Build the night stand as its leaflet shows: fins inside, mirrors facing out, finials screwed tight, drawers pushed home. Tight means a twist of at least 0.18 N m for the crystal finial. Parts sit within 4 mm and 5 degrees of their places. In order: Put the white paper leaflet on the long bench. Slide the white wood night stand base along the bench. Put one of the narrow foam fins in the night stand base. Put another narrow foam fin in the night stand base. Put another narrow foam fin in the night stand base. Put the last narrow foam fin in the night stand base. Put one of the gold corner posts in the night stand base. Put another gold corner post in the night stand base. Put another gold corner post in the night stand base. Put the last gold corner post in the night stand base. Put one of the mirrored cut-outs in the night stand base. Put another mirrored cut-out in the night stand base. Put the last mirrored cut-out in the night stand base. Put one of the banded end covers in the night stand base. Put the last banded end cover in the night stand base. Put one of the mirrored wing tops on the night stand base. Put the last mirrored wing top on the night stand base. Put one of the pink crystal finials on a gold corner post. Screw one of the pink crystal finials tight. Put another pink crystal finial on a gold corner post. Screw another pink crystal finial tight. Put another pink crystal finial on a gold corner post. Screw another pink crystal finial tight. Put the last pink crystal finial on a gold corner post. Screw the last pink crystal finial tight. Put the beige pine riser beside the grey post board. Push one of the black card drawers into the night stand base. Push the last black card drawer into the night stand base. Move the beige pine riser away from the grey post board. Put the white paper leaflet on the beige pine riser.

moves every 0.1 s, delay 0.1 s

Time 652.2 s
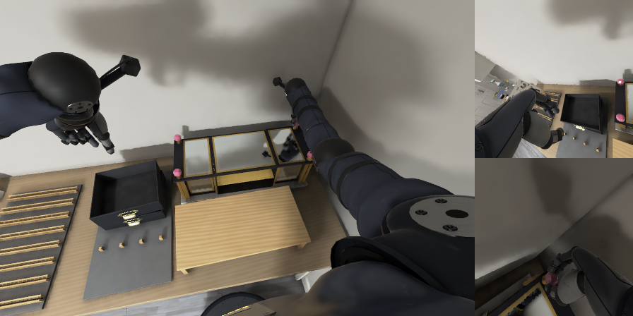C552 R562657420492599494580510560020t514529624i524564625m506564625r490542556l478542551e556599328 L426589329500600500582500443029t515475624i524432625m507431625r490460566l479461560e384540264 E475552

Rt503516495i499493498m500492497
Rt501506499i500498499m500497499
R500499500500498500500t500499500i500501500m500501500r500499500
R500499500500491500500t500498500i500502500m500502500
R500499500500483500500t500497500i500503500m500503500
R500500500499470500500t500497500i500504500m500504500
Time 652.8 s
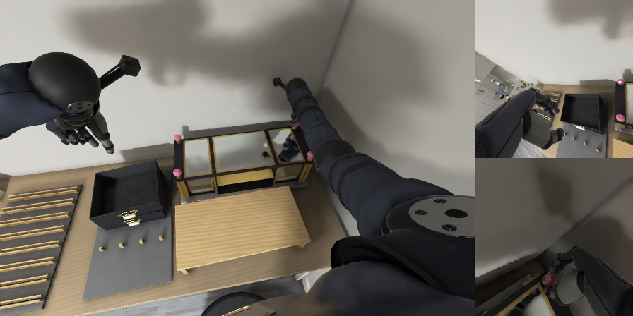C552 R562656420492599493574510567025t514527624i524566625m506567626r490541556l478542551e558601326 L426589329500600500582500443029t515475624i524432625m507431625r490460566l479461560e384540264 E475552

R500501499499459500500t500495500i500505500m500505500r500500503l500499504e528510487
R500500499500455500500r500499503l500499503
R500500499500454501500t501497500i500503500r500499507l501498506
R500500500500453501500
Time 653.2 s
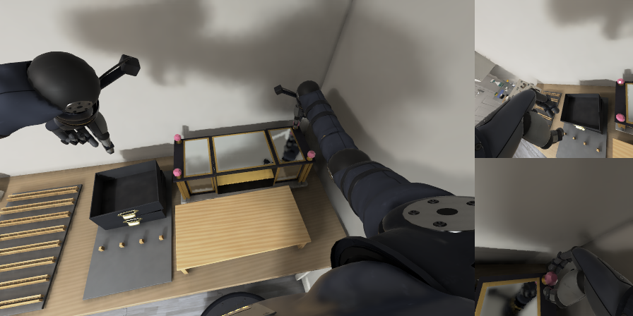C552 R562656420498599489525511596035t514522624i524571625m506572626r490541559l478541554e569603322 L426588329500600500582500443029t515475624i524432625m507431625r490460566l479461560e384540264 E475552

R500500500501455501500t501505500i499496500m500495500r500500506l501499505
R500499500501465501500t500511500i499489500m500489500
R500499500500477501500t500508499i499497500m500496499r500500501l500500501
R499500500500489500500t500501500i500499500m500497500r500500501
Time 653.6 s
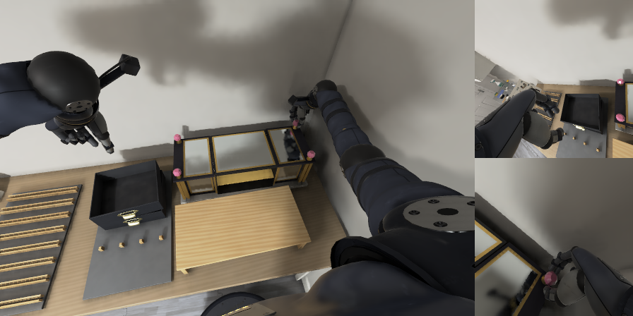C552 R563656420503599490468510594023t515528624i524566626m506565626r490540566l479539560e571598325 L426588329500600500582500443029t515475624i524432625m507431625r490460566l479461560e384540264 E475552

R500500499500498500500t500508498i500495499m500495498r500500499
R500500499500508500500t501521494i499488497m500489496r500500497l500500498
R500500499500517500500t502523492i499488496m500488495l501500497
R500500499500530500500t502520493i498489497m499489496r500500497
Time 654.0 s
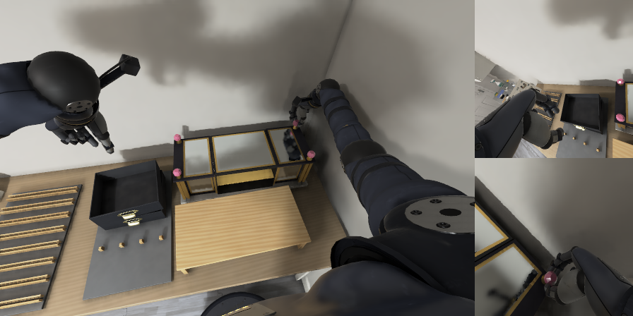C552 R563656420504599490467510594021t515529624i524565625m506565625r490540565l479539559e572598324 L426588329500600500582500443029t515475624i524432625m507431625r490460566l479461560e384540264 E475552

R500500500500541500500t503520493m499488496r500500497l501501497
R500500500500546500500t503521493i498489497r500500497
R500500500500547500500t503523492i498488496m500488495r500500497l500500498
R500500500500547500500t503524491i498487496m500487494r500500497l500500498
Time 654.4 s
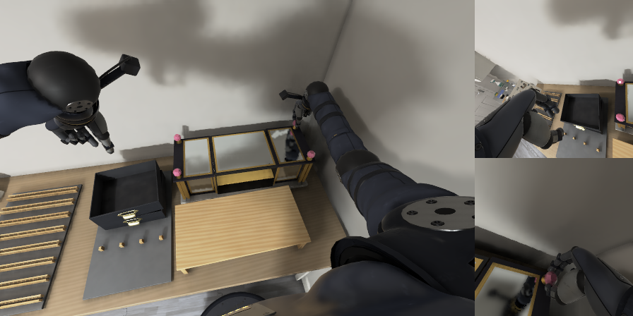C552 R562656420497599490528510595020t515530624i524565625m506564625r491540560l479540555e567603322 L426588329500600500582500443029t515475624i524432625m507431625r490460566l479461560e384540264 E475552

R500500500500545500500t503523492i498488496m500488495l500500498
R500499500499535500500r499501498l500501498
R499499500499523500500t504522493i498490497m499489496
R499499500500511500500t504521493l500501499
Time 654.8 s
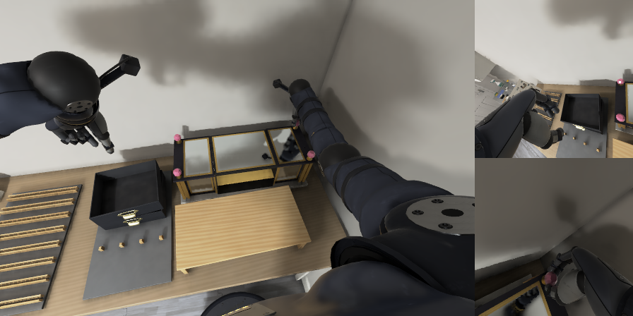C552 R563656420492599493573511568020t514529624i524564625m507564625r490540558l479540553e559600326 L426588329500600500582500443029t515475624i524432625m507431625r490460566l479461560e384540264 E475552

Rm499490496r500501499l500501499
Rt504520493m500490496
Rr500502499
hold
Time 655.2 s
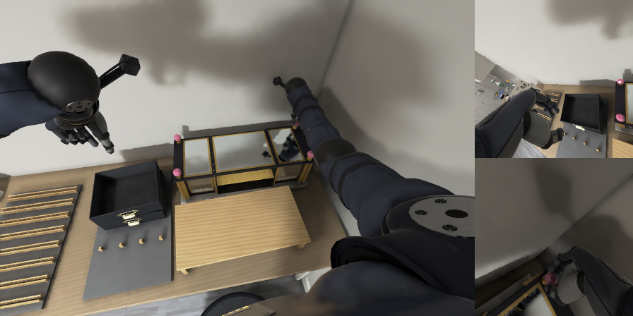C552 R562656420491599494579510560020t515529624i524564625m506564625r490542556l478542551e557599327 L426588329500600500582500443029t515475624i524432625m507431625r490460566l479461560e384540264 E475552

hold
R500500500t502510497i499495498m500495498
R500500500500498500500t500500501i500500501m500499500r500499500
R499500500500492500500t500499500i500502500m500502500
R499500500499483500500t500498500i500503500m500503500
R500500500499470500500t500497499i500504499m500504499
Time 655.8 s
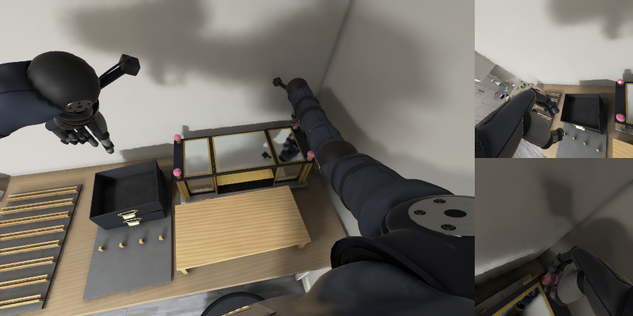C552 R562656420492599493571511570025t514527624i524567625m506566626r490542556l478542551e559600326 L426588329500600500582500443029t515475624i524432625m507431625r490460566l479461560e384540264 E475552

R500501500500460500500t500494500i500506500m500507500r500499502l500499501
R500500500500455500500i500504500r500501504l501497503
R500500499500453500500r500499505l501498505
R501500499501453501500m501501500l500499504
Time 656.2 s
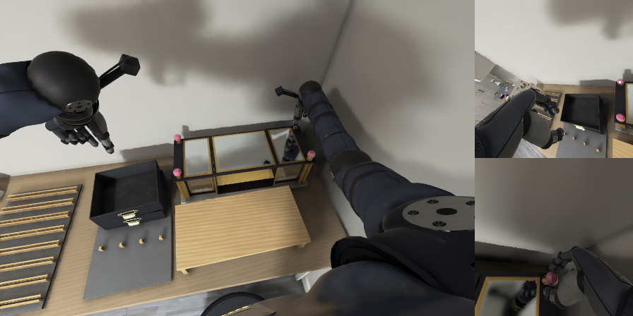C552 R562656420498599489524511596036t514522624i524572625m506572625r490542559l479539553e566603322 L426588329500600500582500443029t515475624i524432625m507431625r490460566l479461560e384540264 E475552

R501500500501456501500t501506500i500496500m501495500r500499506l500500505
R501499501500466501500t501508500i500489500m500489500
R500499500500477500500t501504500i500499500m500498500
R500500499500489500500t501513497i499495499m500495498r500500499l500500499
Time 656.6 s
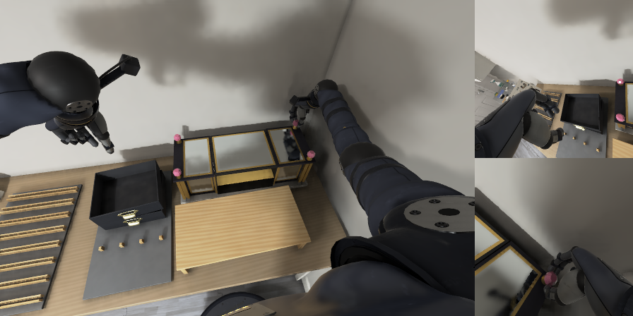C552 R562656420503599490468511594024t515527624i524566626m506566626r490540565l479539559e571599324 L426588329500600500582500443029t515475624i524432625m507431625r490460566l479461560e384540264 E475552

R500500499500498500500t502524492i498490496m500491495r500500497l501500497
R500499500500508501500
R500499500500517500500i499489497m499490496r500500497l501501497
R500499500500530500500t502520493r500500497
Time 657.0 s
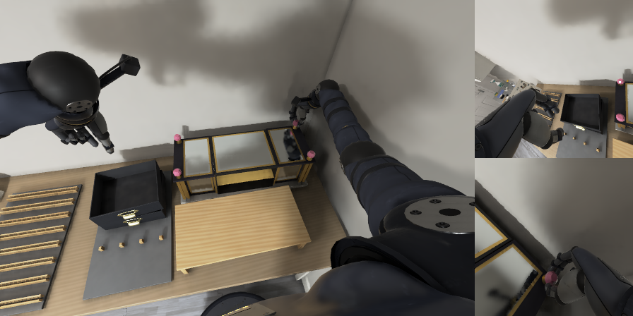C552 R563656420502599490474511596020t515531624i524566625m506565624r490540562l479539556e571599324 L426588329500600500582500443029t515475624i524432625m507431625r490460566l479461560e384540264 E475552

R500499500500541500500l500500498
R500499500500545500500t502521493i498489497r500500497l500500498
R500499501500546499500t503524491i498487496m500489496l500500498
R500499501500547499500t504527489i498486495m500488495r500501497l500501498
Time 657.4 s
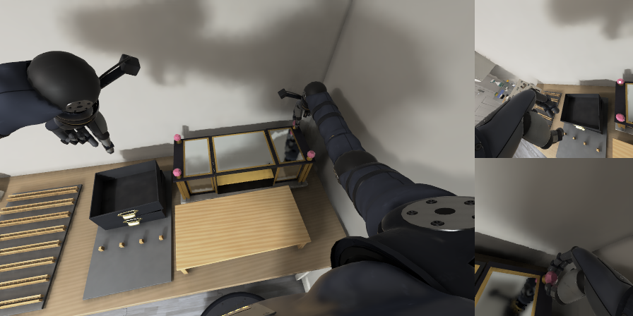C552 R562656420496599490536511593020t515530624i524565625m506565624r490540559l479540553e566603322 L426588329500600500582500443029t515475624i524432625m507431625r490460566l479461560e384540264 E475552

R501499500500545500500t504528489
R500499500500535500500t504527489i498487496l500501499
R500499501499523499500m500489496r499501499l500501499
R500499501499512499500t505526490i497488496
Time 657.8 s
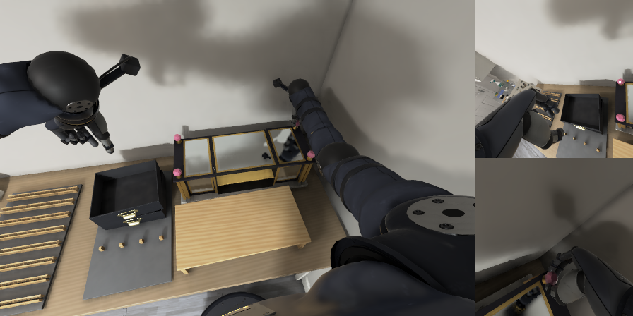C552 R562656420491599494575511565019t514531624i524564625m506565624r490541557l478541552e559601326 L426588329500600500582500443029t515475624i524432625m507431625r490460566l479461560e384540264 E475552

hold
R501499500t505524491m499489496r500501499
Ri498489496m499490496
Rt504523491r500501499
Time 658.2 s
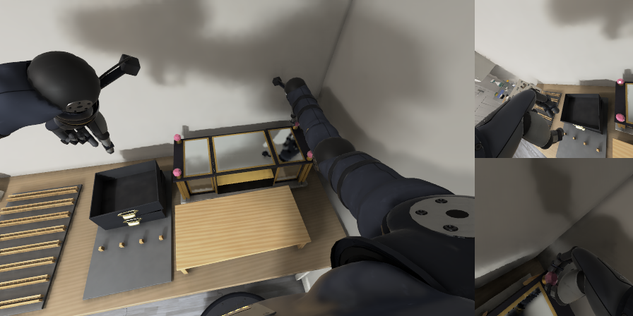C552 R562656420492599494579510560020t515530624i523565625m505564624r490542556l478541551e556599328 L426588329500600500582500443029t515475624i524432625m507431625r490460566l479461560e384540264 E475552

Rt503515495i499493498m500494498
R501499500500499500500t501505499i500497500m500498500
R500499500500498500500t500499500i500501500m500501500
R500499500500492500500t500498500i500502500m500502500
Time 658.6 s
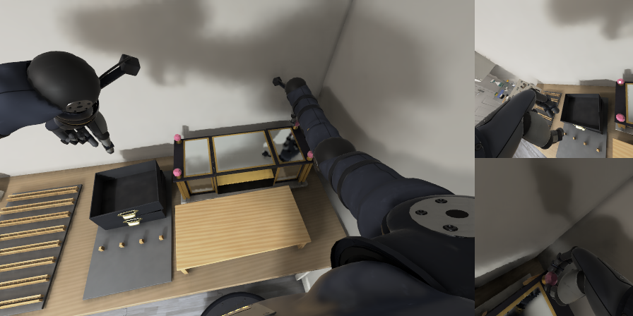C552 R562656420492599494578510561022t515529624i524566625m505565625r490543556l478541551e557599327 L426588329500600500582500443029t515475624i524432625m507431625r490460566l479461560e384540264 E475552

R500500500500483500500t500498500i500503500m500503500
R500500500500470500500t500497500i500504500m500504500
R500500500500459500500t500493500i500504500m501506500r500500503l500500503
R500500499500455501500t500495500m501504500r500499504l500499503
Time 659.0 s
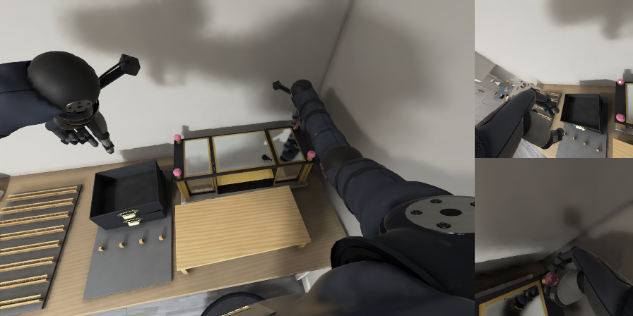C552 R563656420496599491548510587031t515524624i524570625m506570625r490543557l478541552e564603323 L426588329500600500582500443029t515475624i524432625m507431625r490460566l479461560e384540264 E475552

R500500499500454501500r500498507l501498506
R500500500500453500500i500501500r500499504
R500500500500455500500t500505500i500497500m500497500r500499506l501499505
R499500500500465501500t500511500i500490500m500489500
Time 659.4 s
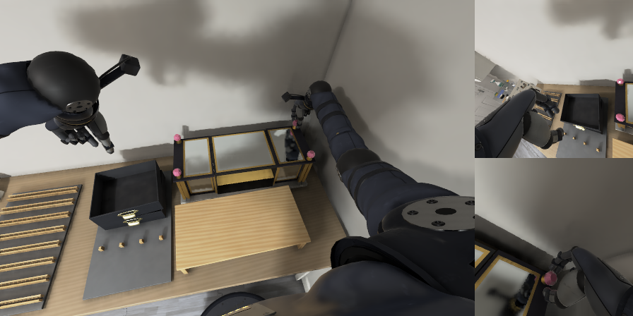C552 R563656420502599489490511599036t515522624i524572625m506572625r490541563l479539557e570602322 L426588329500600500582500443029t515475624i524432625m507431625r490460566l479461560e384540264 E475552

R499500500500478501500t501508499i500497500m500497500r500499502l500500501
R500500500500489501500t500501500i500499500m500499500
R500500499500498501500t500506498i499496499m500497499
R500499500500508500500t501518495i499489498m500490497r500501498l500500498
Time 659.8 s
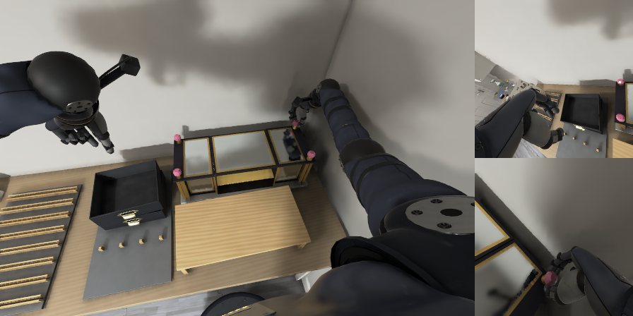C552 R563656420504599490463510592024t516528624i524567625m506566625r490540566l479539559e571597325 L426588329500600500582500443029t515475624i524432625m507431625r490460566l479461560e384540264 E475552

R500500500500517500500t503529489i498484495m499485494r500500497l501500497
R500500500500530500500t503530488i498484495m499485494r500500497
R500500499500541500500t504530488r500500497l501501497
R500500500500545500500r500500497
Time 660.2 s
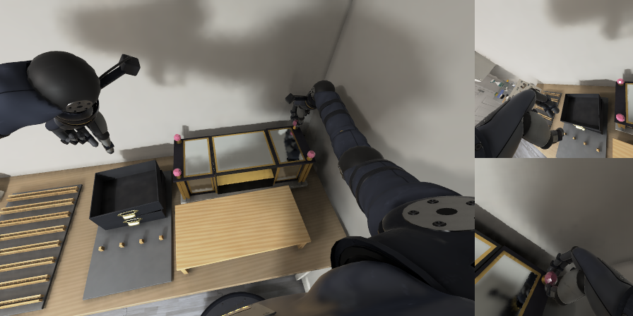C552 R562656420499599489503511599019t515530624i524564625m506564625r490540562l479539556e570602322 L426588329500600500582500443029t515475624i524432625m507431625r490460566l479461560e384540264 E475552

R500500500500546500500t504527490i497486496m500487495r500500497l500500498
R500500500500547500500t504525491i497487496m500488496r500500497l500500498
R500500500499545499500t503524492i498488496m500489496l500500498
R500500500499534499500t503522492i498489496m500490496r500501498l500501498
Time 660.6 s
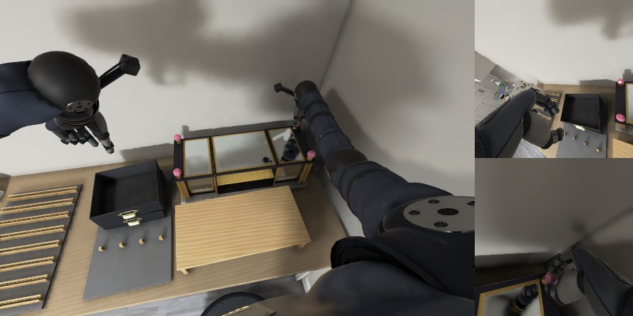C552 R563656420493599492564510576020t515530624i524564625m506564625r490540559l479540553e561602325 L426588329500600500582500443029t515475624i524432625m507431625r490460566l479461560e384540264 E475552

R500500500500523500500t503521493i498490497m500491496r500501498
R500500500500512500500t503520493i498491497l500501499
Rt503519494m499492497r500501499l500501499
hold
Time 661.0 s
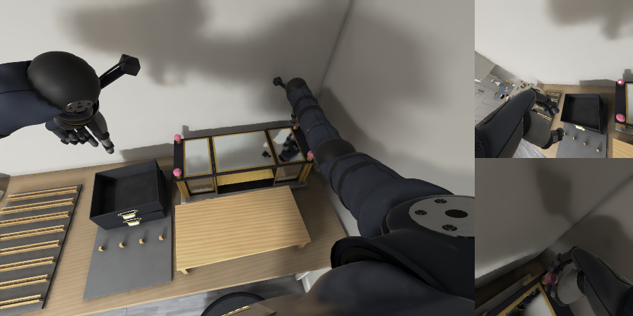C552 R562656420492599494579510560020t515529624i524564625m506564625r490541557l478541551e556599328 L426588329500600500582500443029t515475624i524432625m507431625r490460566l479461560e384540264 E475552

Rt504520494r499501499
Rt503516496i499493498m500493498
Rt501505499i500497499m500498499r501500500
R500500500500498500500t500499500i500501500m500501500r501500500
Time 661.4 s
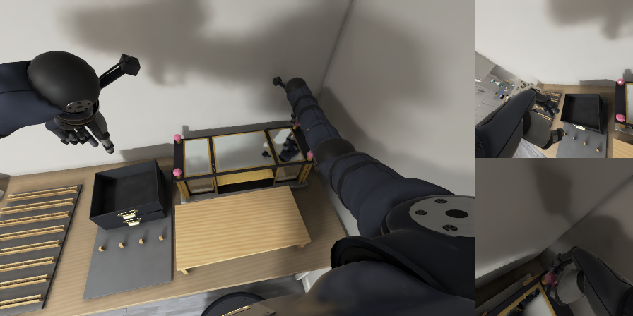C552 R562656420492599494579510561021t515529624i524565625m506564625r490542556l478542551e556599328 L426588329500600500582500443029t515475624i524432625m507431625r490460566l479461560e384540264 E475552

R500500500500491500500t500498500i500502500m500502500
R500500500500483500500t500497500i500503500m500503500
R500501500499471500500t500496500i500504500m500504500e522508489
R499501500499460500500t500494500i500505500m500506500r499500503l500498504
